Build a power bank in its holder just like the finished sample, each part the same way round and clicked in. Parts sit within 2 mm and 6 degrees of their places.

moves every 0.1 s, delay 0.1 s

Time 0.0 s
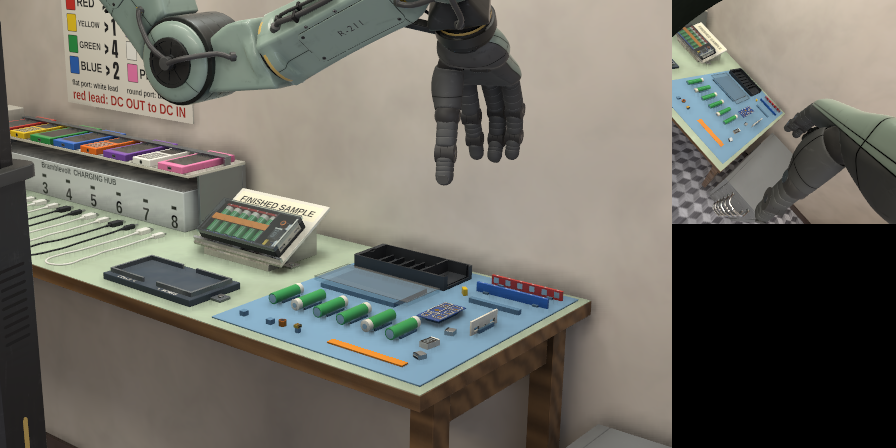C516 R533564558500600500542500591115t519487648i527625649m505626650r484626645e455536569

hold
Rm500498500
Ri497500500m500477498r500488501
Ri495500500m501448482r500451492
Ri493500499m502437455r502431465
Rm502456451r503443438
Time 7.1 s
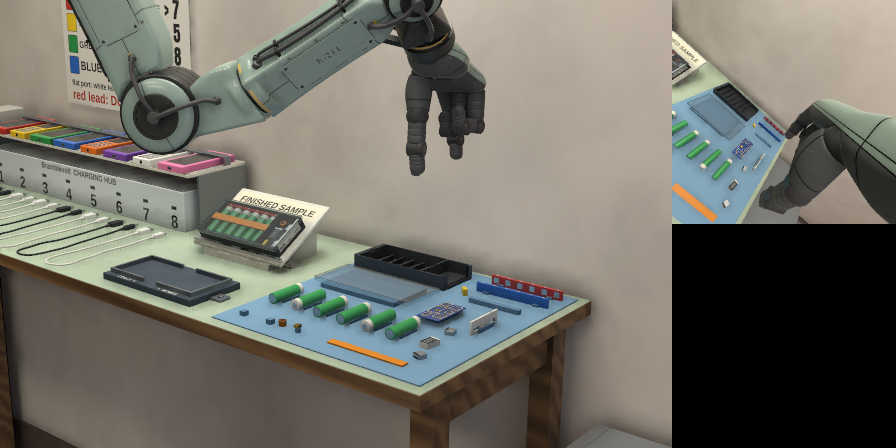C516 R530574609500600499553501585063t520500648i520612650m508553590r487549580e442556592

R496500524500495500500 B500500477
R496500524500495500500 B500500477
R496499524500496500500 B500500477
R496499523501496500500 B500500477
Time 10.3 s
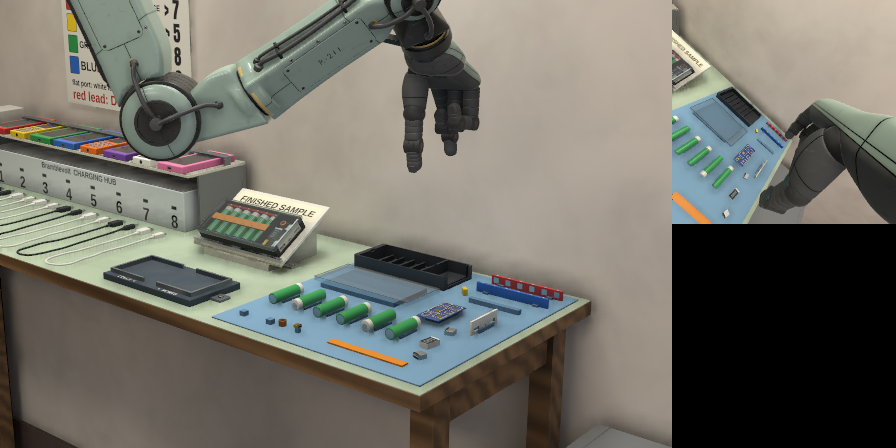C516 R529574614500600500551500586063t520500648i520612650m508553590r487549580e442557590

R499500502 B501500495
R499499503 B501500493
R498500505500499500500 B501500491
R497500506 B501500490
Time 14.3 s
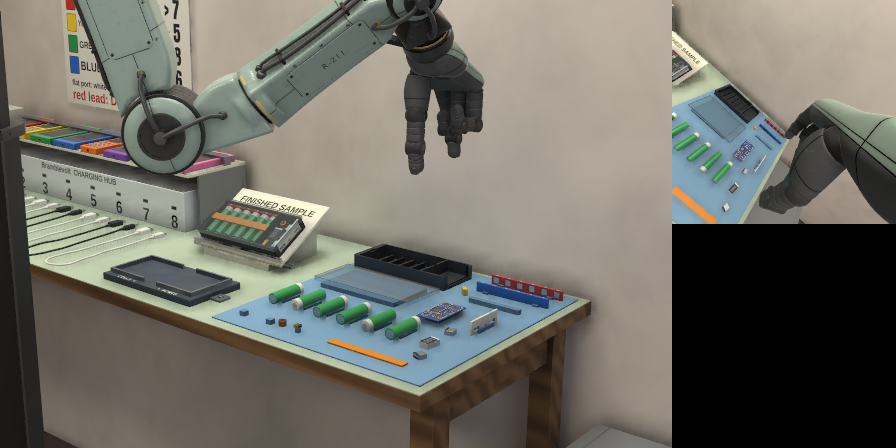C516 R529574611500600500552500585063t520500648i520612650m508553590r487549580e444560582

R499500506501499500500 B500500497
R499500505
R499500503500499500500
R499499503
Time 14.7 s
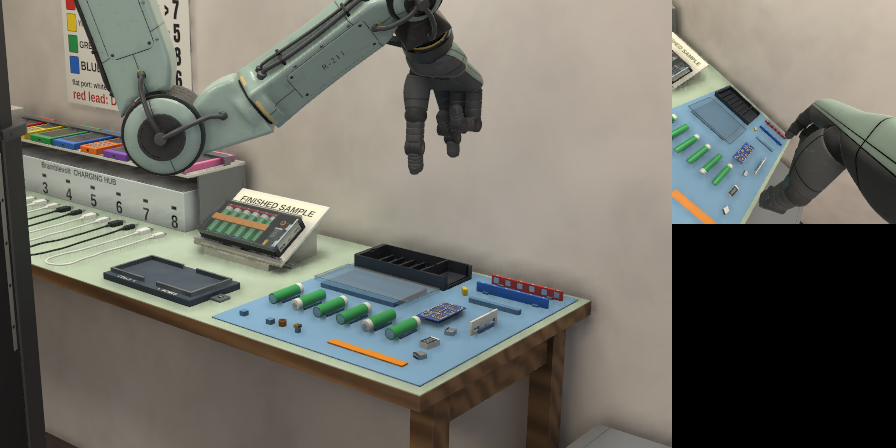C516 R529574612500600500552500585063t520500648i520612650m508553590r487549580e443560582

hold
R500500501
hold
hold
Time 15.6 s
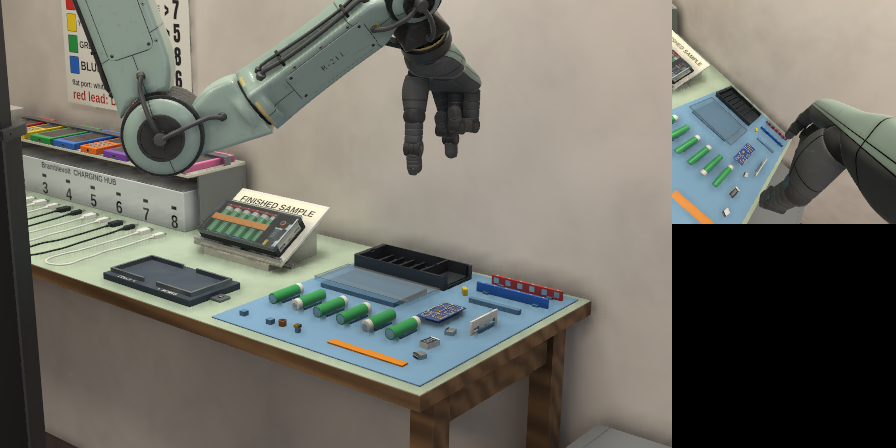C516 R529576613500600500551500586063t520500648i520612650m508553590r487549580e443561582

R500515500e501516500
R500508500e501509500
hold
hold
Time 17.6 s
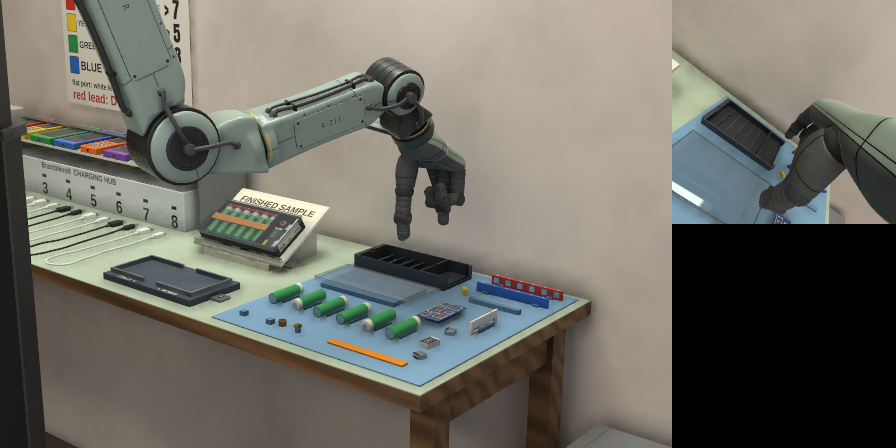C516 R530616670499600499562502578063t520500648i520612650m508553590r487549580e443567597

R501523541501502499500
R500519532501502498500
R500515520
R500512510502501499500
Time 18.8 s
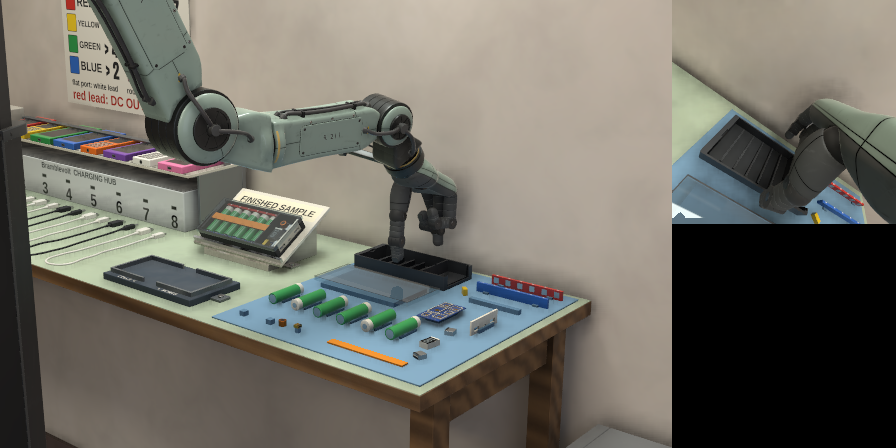C516 R529631688500600500565500576063t520500648i520612650m508553590r487549580e448563608

R496514502
R498510501
R499507500
R500504500
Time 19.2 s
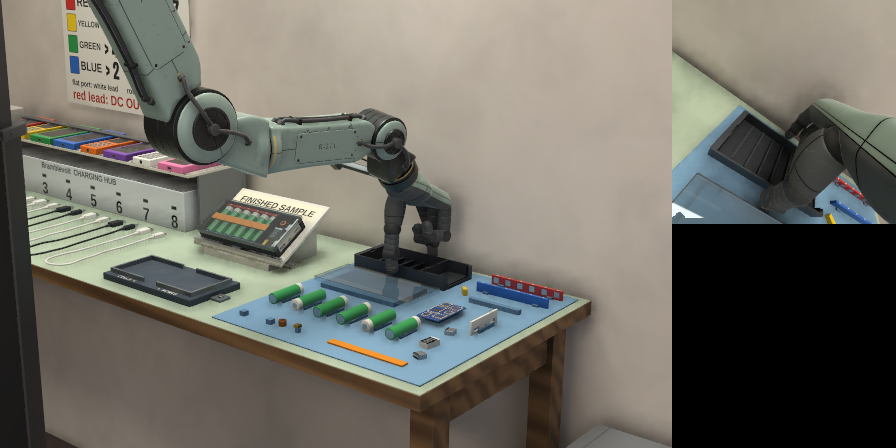C516 R528636689500600500565500576063t520500648i520612650m508553590r487549580e447563608

hold
hold
hold
Rt500506501i500497500
Rt500507501i500496500
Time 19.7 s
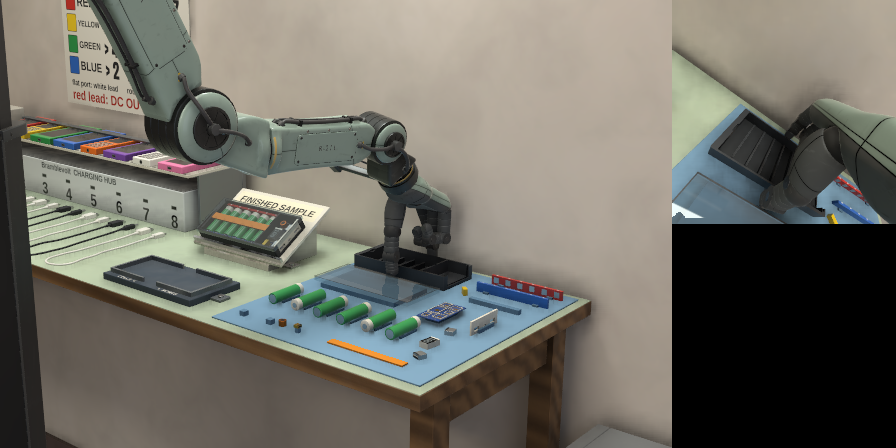C516 R528637689500600500565500576063t520500648i520612650m508553590r487549580e447563609

Rt500506500i500496500
Ri500496500
Rt500503500i500496500
Rt500504500i500496500
hold
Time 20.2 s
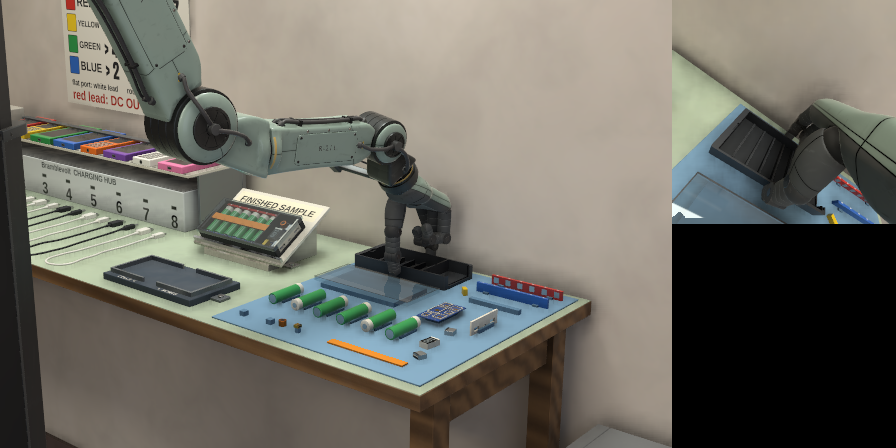C516 R528637689500600500565500576052t520508649i520606650m508553590r487549580e447563609

Rt500514500i501487500m500500497r500500497
Rt501523498i502477499m500499496r500500496
Rt501526498i502474499m500500496
R500495500t501527497i502472498m500500496r500500497
R499487499t501527497m500500496r500500497
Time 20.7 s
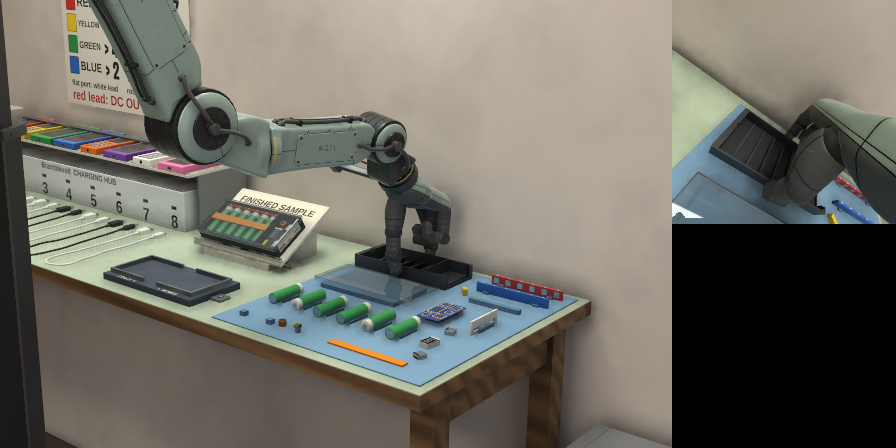C516 R528637689500600500565500576049t520510649i520605650m508552585r487549576e447563609

R494481492m500500496r500500497
R486478481m500500496r500500497
R476480470m500500496r500501497
R467485461
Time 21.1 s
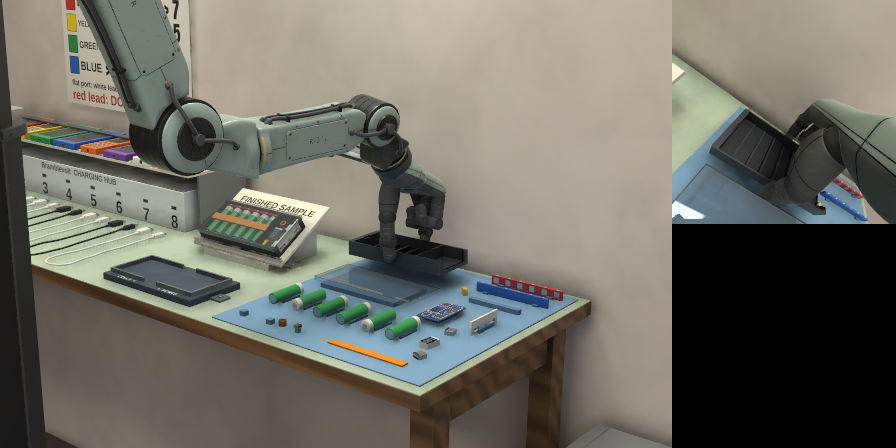C516 R524628684501600501565499576049t520510649i519605650m508552580r487549572e443566604

R461491457m500501497r500501497
R455494457
R449496458
R444499462m500501499r499502499
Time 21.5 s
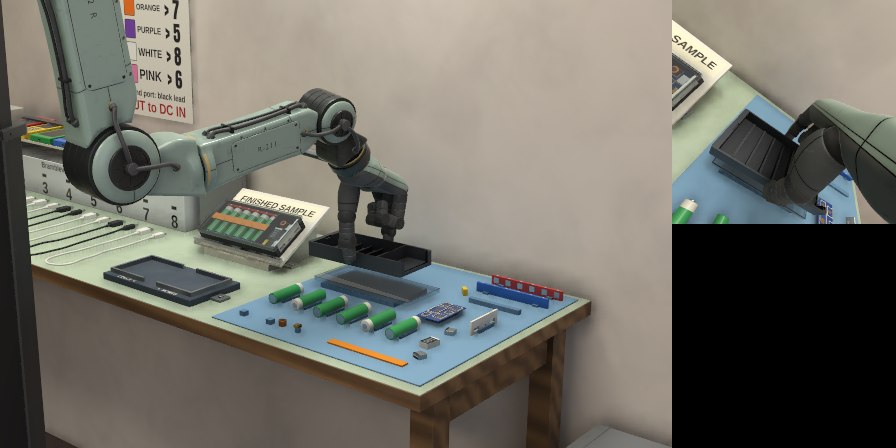C516 R506624666501600501565499576050t520510649i519605650m508553577r487550569e424572588

R440500469
R437500479499499501500
R437501487
R445501497
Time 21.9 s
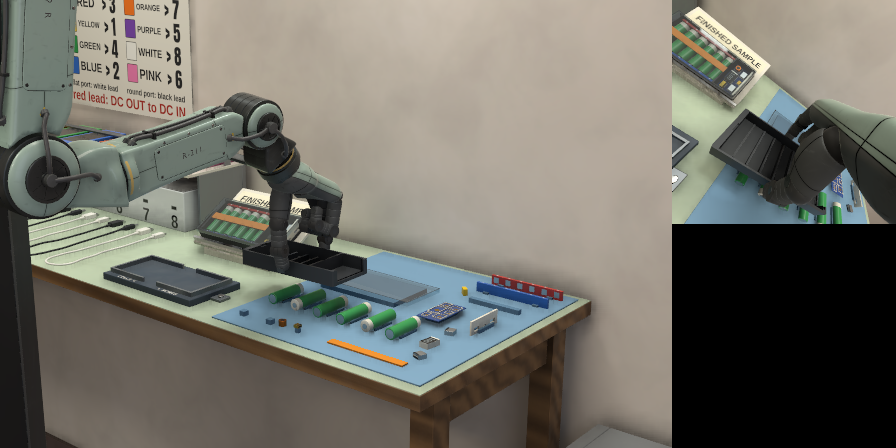C516 R479623654501600500565499576050t520510649i519605650m508554576r486552568e403571570

R453501505
R457501509
R460501513
R463501516
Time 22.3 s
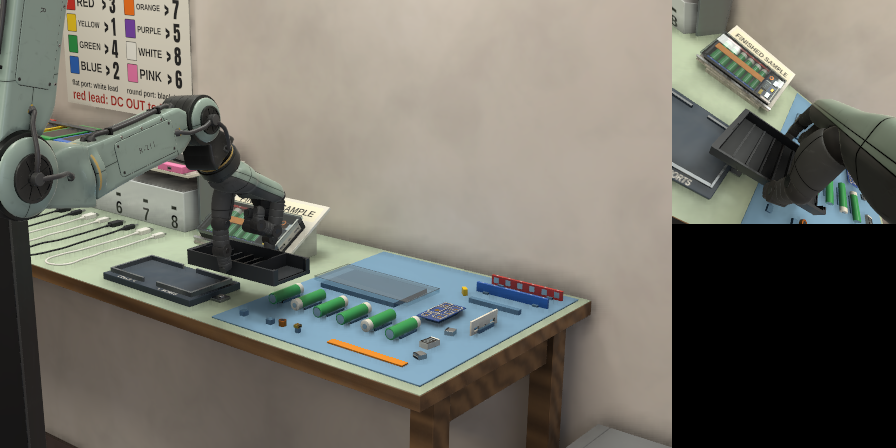C516 R459624656501600500565500576050t520510649i519605650m508554576r486552568e400568556

R465501517
R465501520
R465501524
R465501527
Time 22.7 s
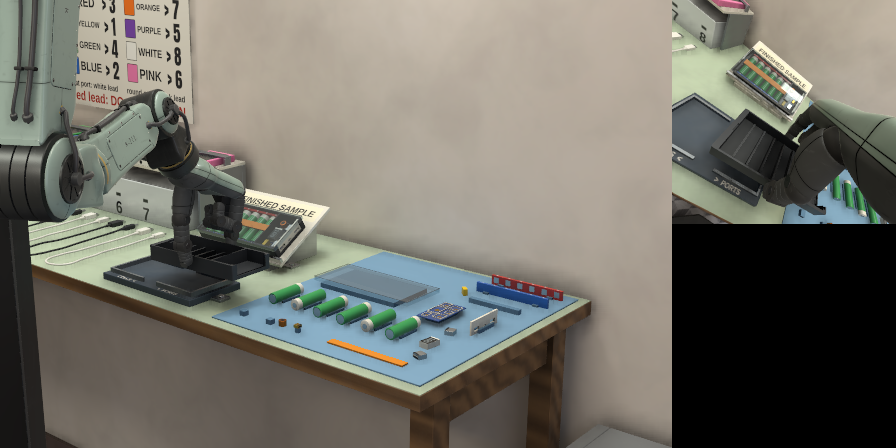C516 R443624664501600500565500576050t520510649i519605650m508554576r486552568e409568553

R467502527
R470502526
R480505519
R490508510
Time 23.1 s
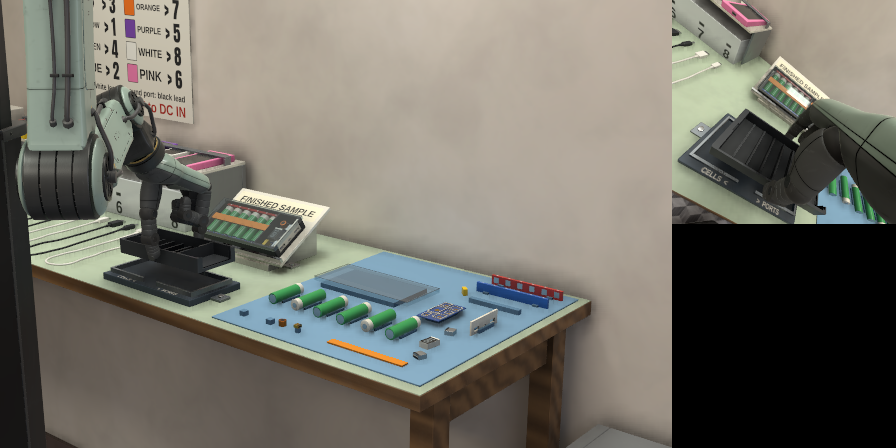C516 R429625676501600500565499576050t520510649i519605650m508554576r486552568e416570563

R497506503
hold
hold
hold
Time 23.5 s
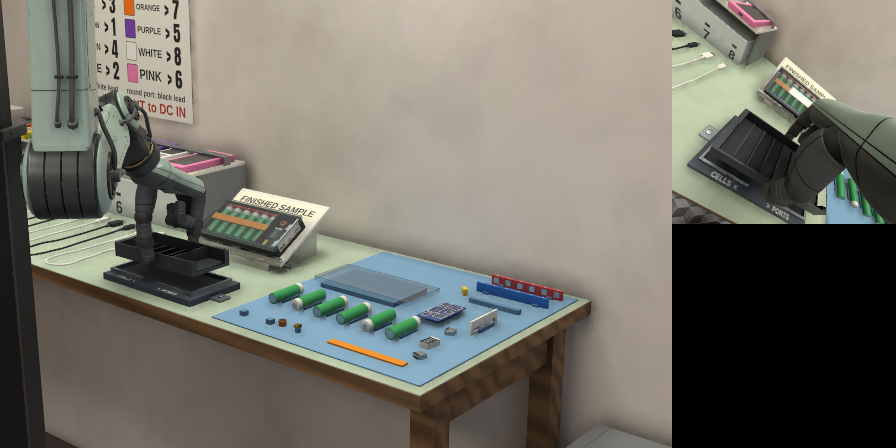C516 R428627677500600500565500576050t520510649i519605650m508554576r486552568e416571565

R499506500496500502500
R499512500492501503500
R499512501494501502500
R500508501
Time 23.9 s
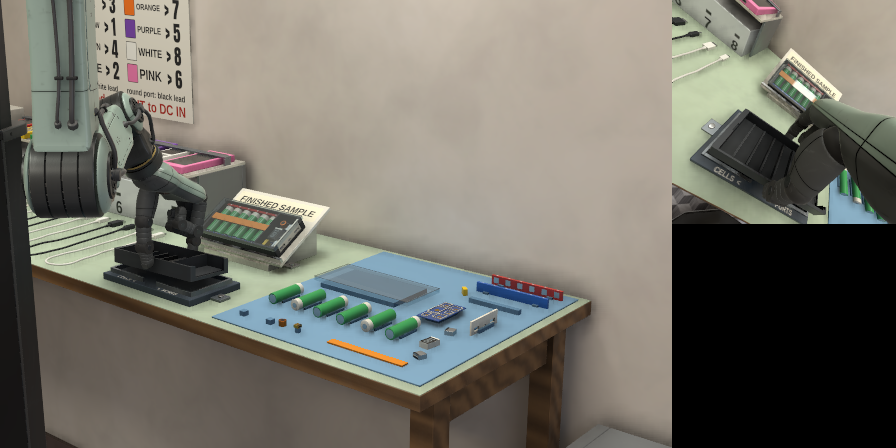C516 R427630677497600493565507576050t520510649i519605650m508554576r486552568e416571569

R500504502
R500501504
R500501503502500499500
R499502500504500499500
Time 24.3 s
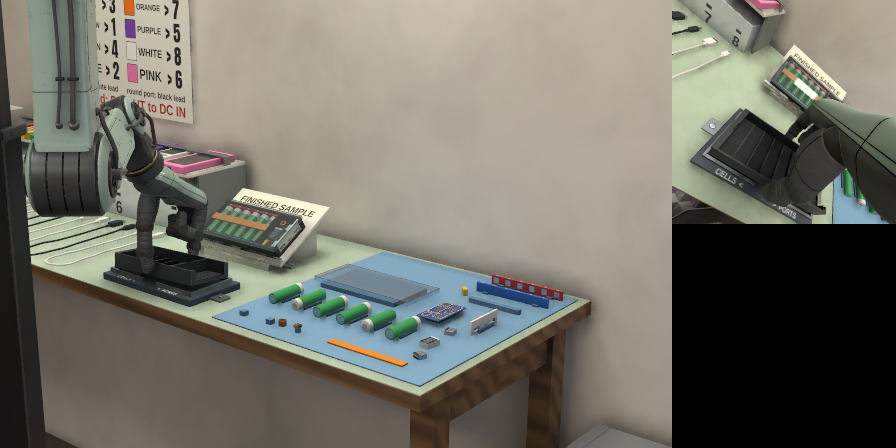C516 R427632678497600493565507575050t519509649i519604650m508554576r486552568e416572571

R499502498505500498500
R500503498505500498500
R500504498
R500504499
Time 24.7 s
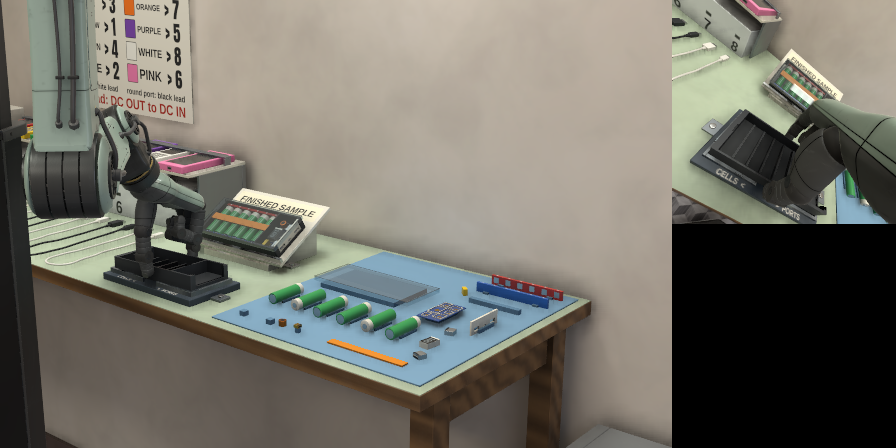C516 R427634678500600499565501576050t519509649i519604650m508554576r486552568e416571567

hold
hold
hold
R500500499t502521499i502480499
Rt501507500i501493500
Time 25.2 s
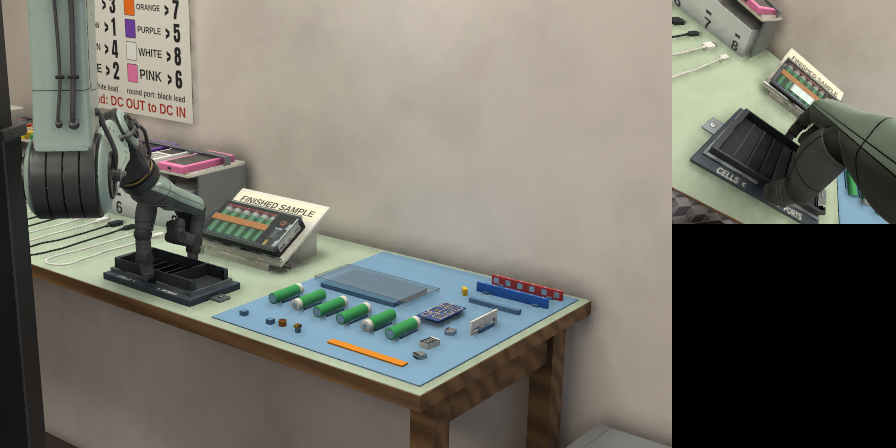C516 R427634678500600499565501576050t519509649i519604650m508554576r486552568e416571566

R500500500t500499500i500501500
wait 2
Rt500499500i500501500
Rt500498500i500503500
Rt500496500i500504500
hold
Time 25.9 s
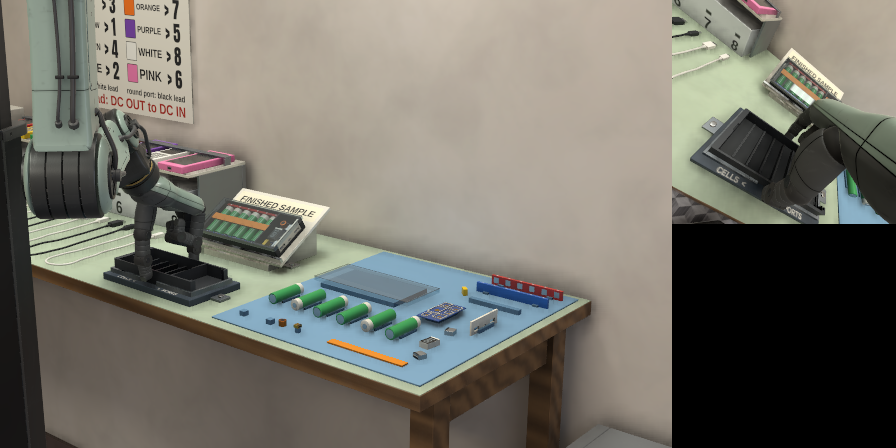C516 R427634677500600499565501576056t519506649i519608650m508554576r486552568e416571566

Rt500497500i500501500m500499506r500498505
R500499500i500499500m500498509r500499506
R500492501m500498509r500499506
R500486501m500500507r501499506
R498487498r501498505
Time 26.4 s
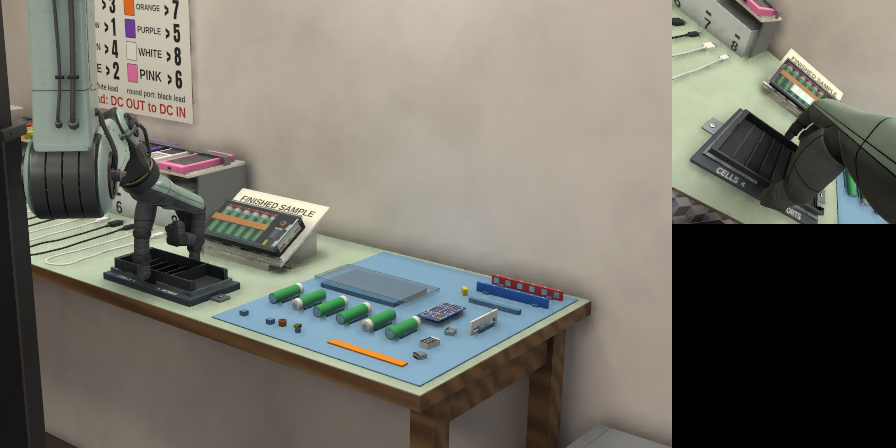C516 R427633678500600499565501576059t519502649i519609650m508552584r486550574e416571566

R496491494m500500503r500499504
R495498493r500499502
R495503495m500500501
R498507498
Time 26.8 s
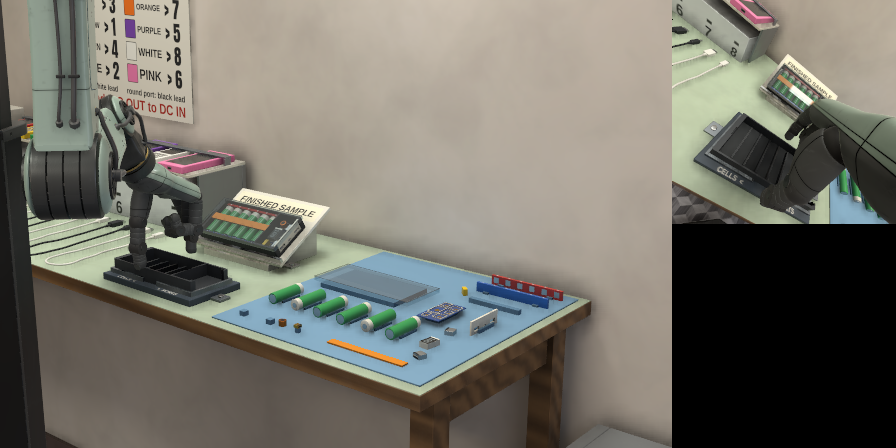C516 R426629676500600499565501576059t519502649i519609650m508552589r486549579e417571565

R500508500
R500505501
R500503499500500500500i500501500
R500503499i501501500
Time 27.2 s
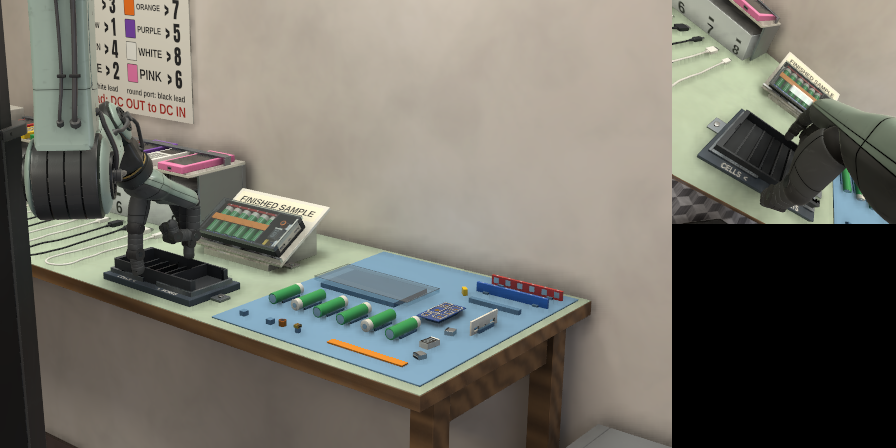C516 R425631676500600500565500576059t519502649i519609650m508552590r487548580e417571564

Ri501501500
R500501500t500501500i500499500
R500494500t500505500i500495500
R502486500t500508500i500492500
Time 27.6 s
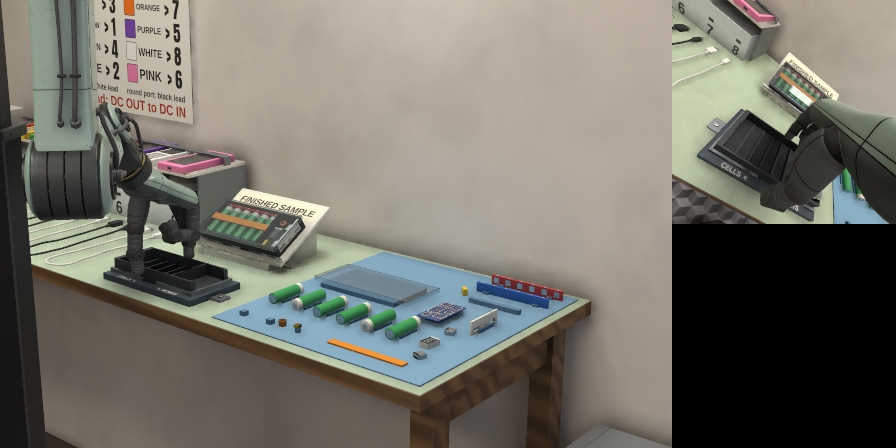C516 R425631675500600500565499576058t519503649i519609650m508552590r487548580e417571564

R511480498t500510500i500490500
R523479496500501500500t500511500i500489500
R536486494501502499500t500510500i500489500
R546493493t500510500i500489500
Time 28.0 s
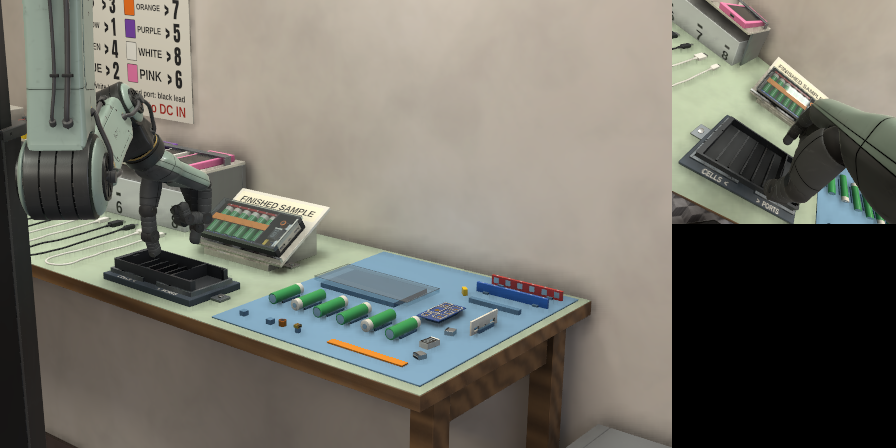C516 R432623674500600500566500575040t519515649i519595650m508552590r487548580e416570563

R550497492501501499500t500509500i501489500
R550498492501502499500t500510500i501489500
R550499492501502498500t500510500i501489500
R550499492502502498500t500510500i501489500
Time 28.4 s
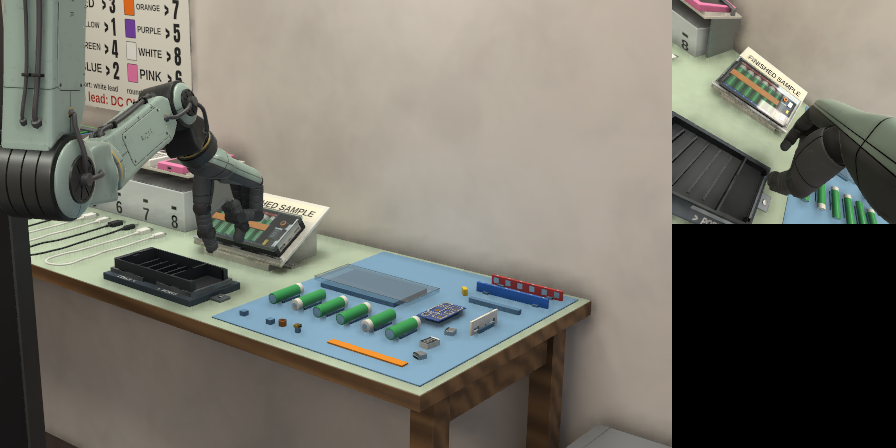C516 R454621671500600502567498574021t519527649i520582650m508552589r487548580e410570563

R551500492502502498500t500510500i500495500
R554500492501502498500t500504500i500496500
R556499492501503498500t500504500i500498500
R559500491501503498500t500503499i500496499
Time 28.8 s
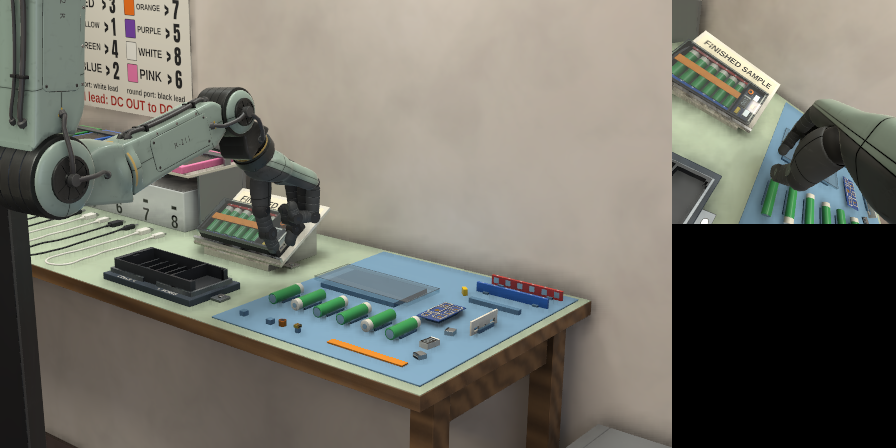C516 R477621668502600504569496572007t519537649i521574650m508552589r487548580e407571570

R562500490501502498500t501511497i502490497m500500497r500500498
R564500490501502497500t500501500i500501500m500500501r500500501
R565500490501503497500t500504499i500497499m500500499r500500499
R565500490501503498500t501508498i501493498m500500497r500500497
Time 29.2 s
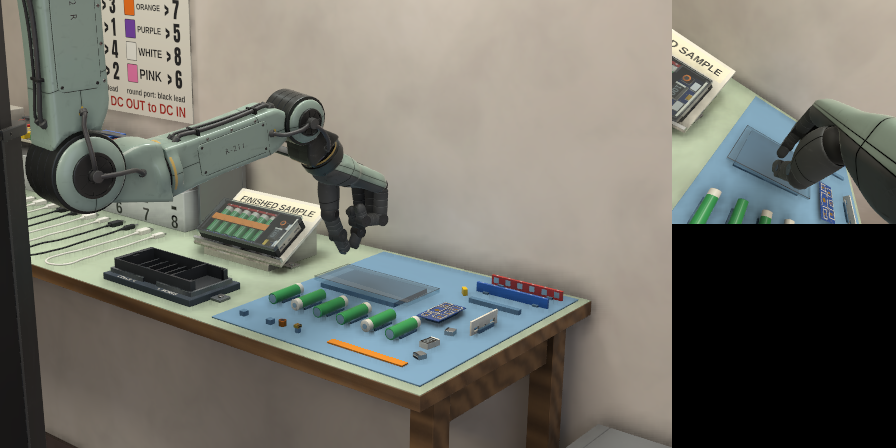C516 R504621663504600506571493570000t520542648i522569649m508552589r487548579e415572581

R566500490501502498500t500497501i500504501m500500501r500500501
R565501490501502498500t499495502i499507502m500500502r500500502
R565501490502503498500
R565501490502503498500
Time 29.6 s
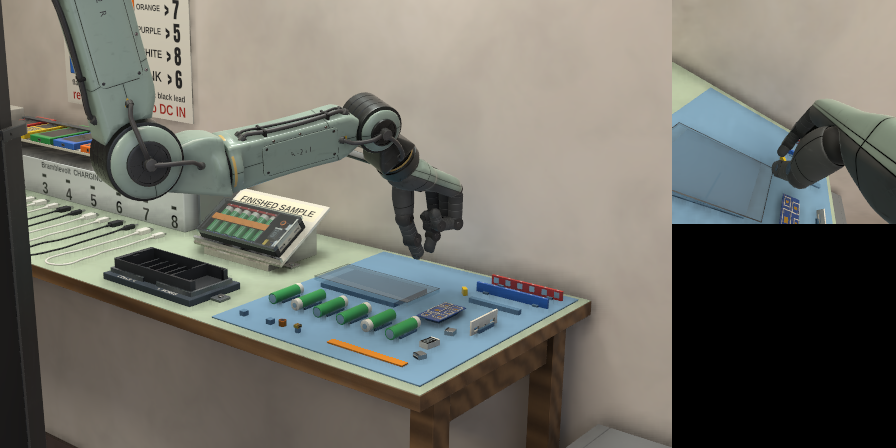C516 R533622659506599508574490567001t520541649i522571650m508552589r487548580e432570590

R563503491501502498500
R559505492501502498500
R550508493501502498500
R537510495501502498500
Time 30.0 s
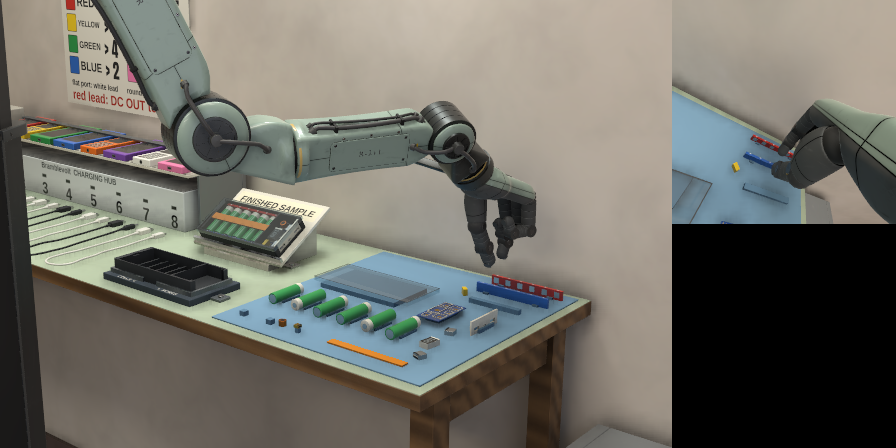C516 R560623655507599510575488564003t519540649i521572650m508553589r487548580e453564596

R520513497
R506513500
R500508501
R499502502
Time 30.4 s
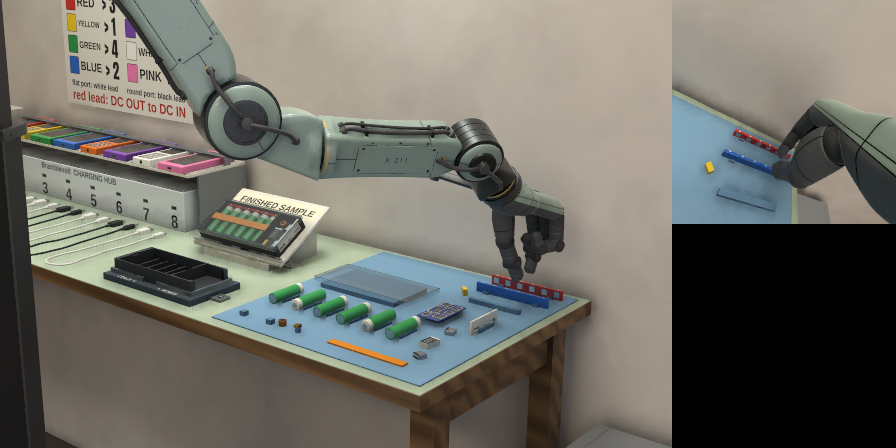C516 R568629653508599511576487564003t519540649i521572650m508553589r487548580e463559597

hold
hold
R495509504
R490517507
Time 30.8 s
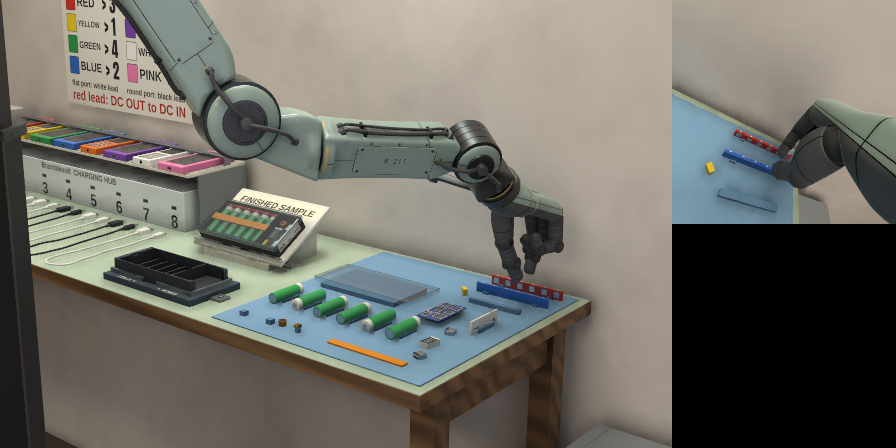C516 R568629654509599511576486563003t519540649i521572650m508553589r487548580e463559598

R491517506
R496513504
R499510501
R500508500
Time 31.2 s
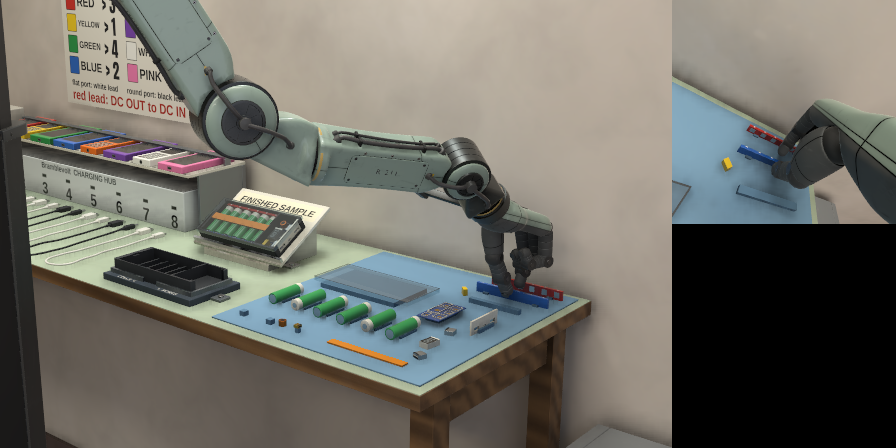C516 R565636656509599511576486563003t519540649i521572650m508553589r487548580e462559599

R500504500
hold
hold
Rt500505500i500497500
Rt500506500i500496500
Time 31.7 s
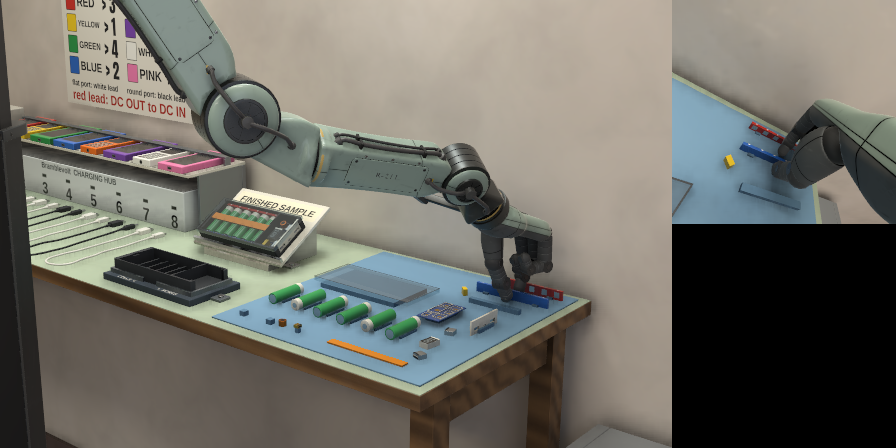C516 R565638656509599511576486563002t519541649i521572650m508553589r487548580e463559599

Rt500506500i500496500
Rt500506500i500495500
Rt500501500
Rt501503499i501497499
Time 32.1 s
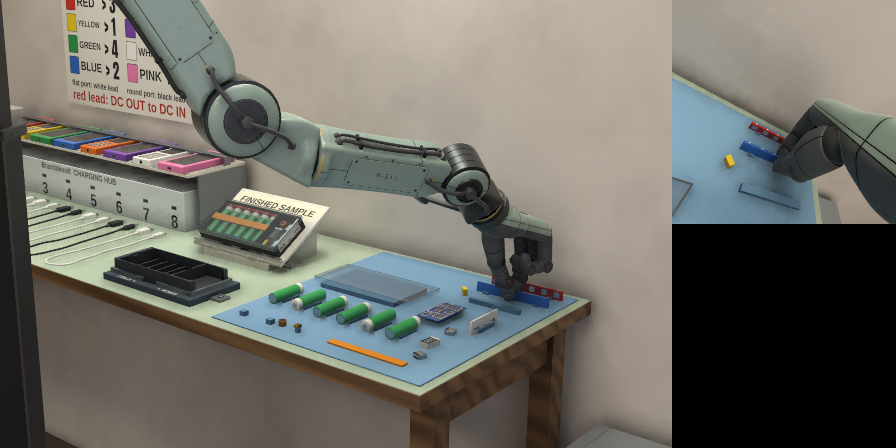C516 R565638656509599511576486563000t519546650i522568651m508553589r487548580e463559599

Rt501508497i501494497m500500498r500500498
Rt502514495i502490496m500500496r500500496
R500495500i502489496
R500487500m500500496r500500496
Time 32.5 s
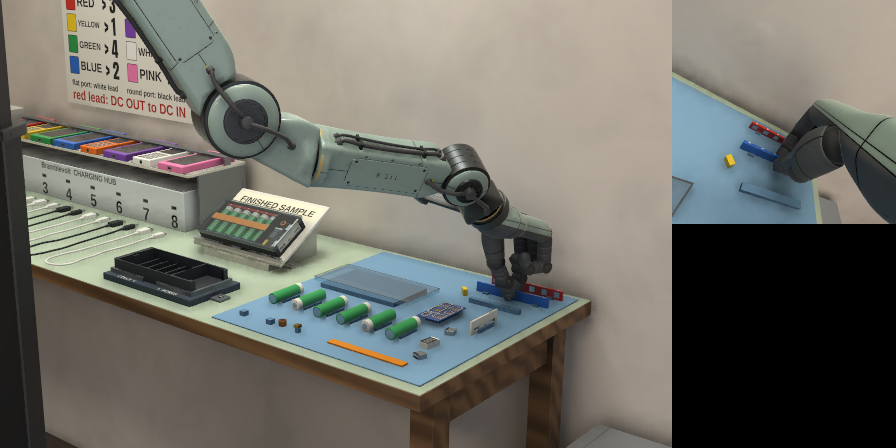C516 R565638656509599511576486563000t519548649i522567650m508553586r487548577e463559599

R493481501m500500496r500500497
R479478503499500500500t501512496m500500496r500500497
R466479505m500500496r500501497
R454484506
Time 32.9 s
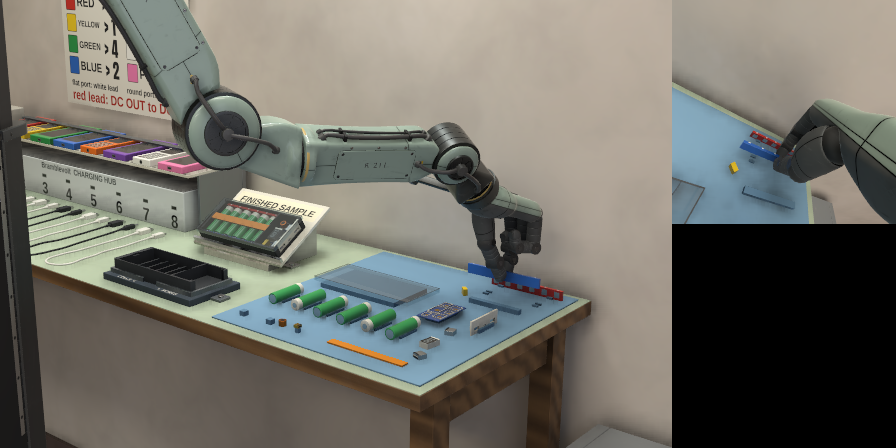C516 R559629657509599510576486563000t519548649i522567650m508553582r487548573e457562597

R445489507499500501500m500500496r500501497
R439493508
R436496509499499501500m500501497r500501497
R434499509498499501500
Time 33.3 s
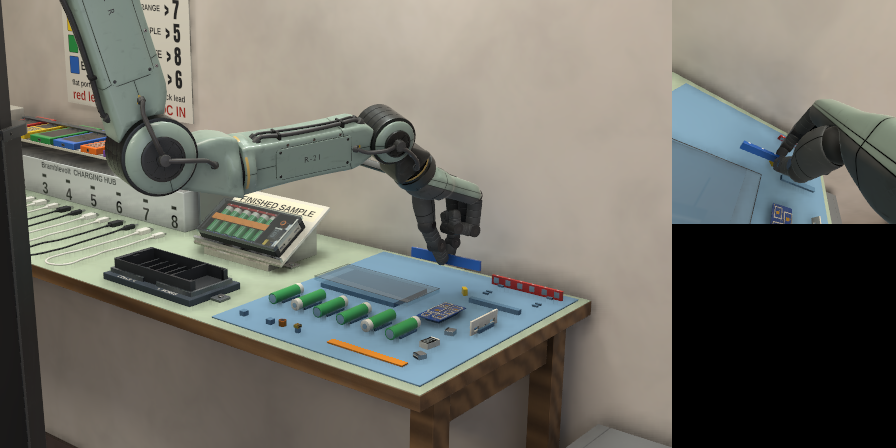C516 R535624660510599509576487563000t519548649i522567650m508553577r487550569e436569592

R434499509
R434500509499500501500r500501499
R434501509499500501500
R436501509
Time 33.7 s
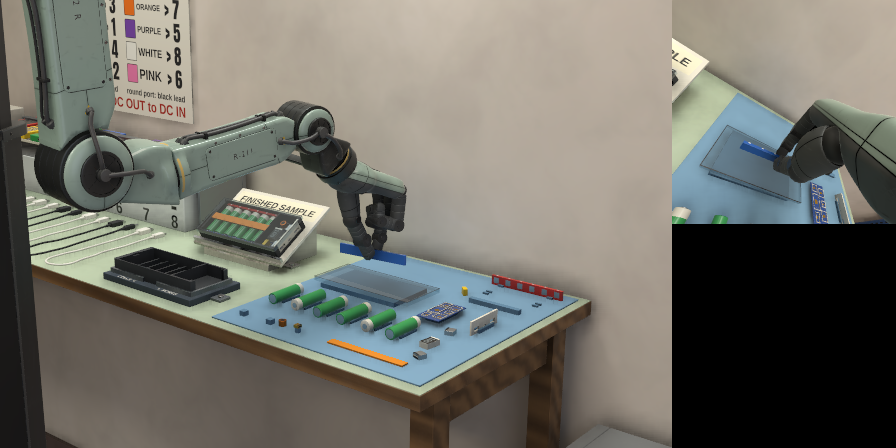C516 R506623664510599507576488564000t519548649i522567650m508554576r487551567e417572583

R438501508499499501500
R441501508
R445502508499500501500
R448502507
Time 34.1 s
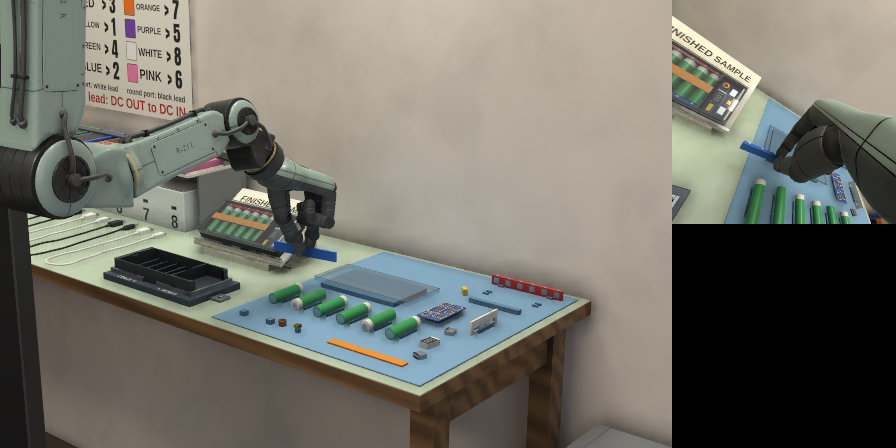C516 R480623667510599506576489564000t519548649i522567650m508554576r487551567e408571570

R451501507
R453501507499499502500
R453502506
R453502506
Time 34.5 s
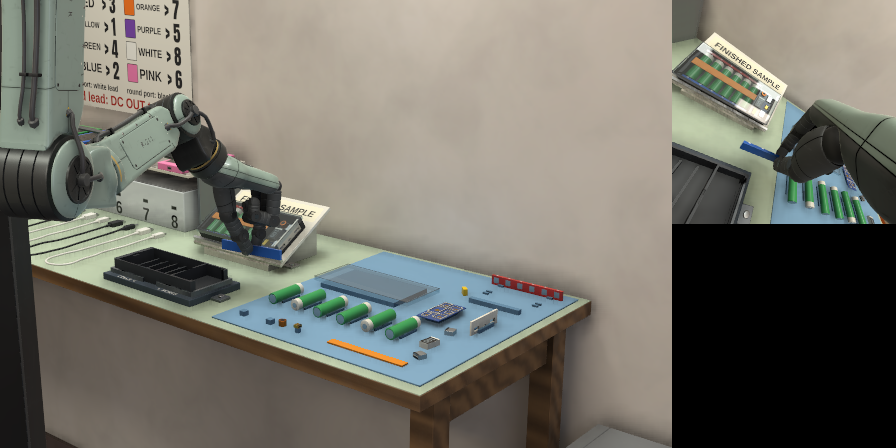C516 R459623670510599504576490564000t519548649i522567650m508554576r487551567e409570562

R452501507499500501500
R452501507
R452501507
R453501507498499501500
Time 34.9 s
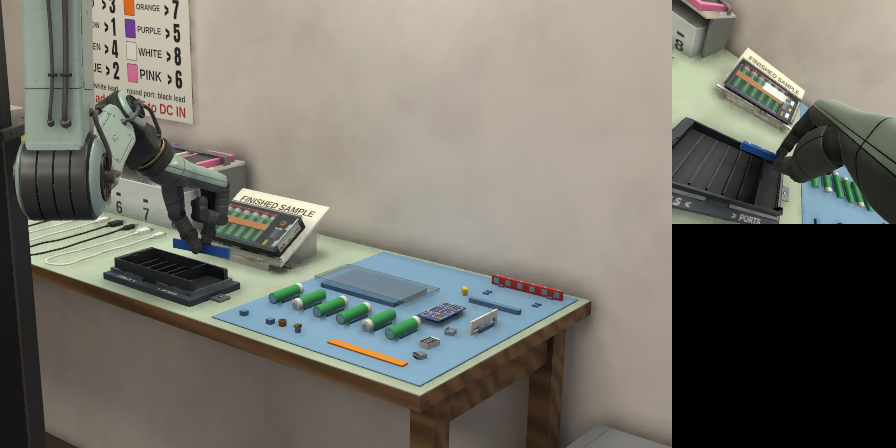C516 R438624673510599504576490564000t519548649i522567650m508554576r487551567e416570561

R456501506
R464502505
R478505503
R490507501
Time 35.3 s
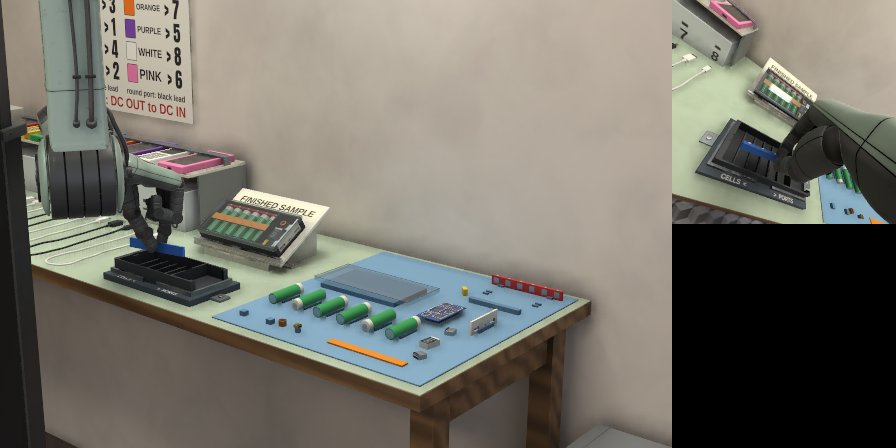C516 R421624675510599503576491564000t519548649i522567650m508554576r487551567e419571567

R496505500
Rt502512496
hold
hold
R499505500498500499500
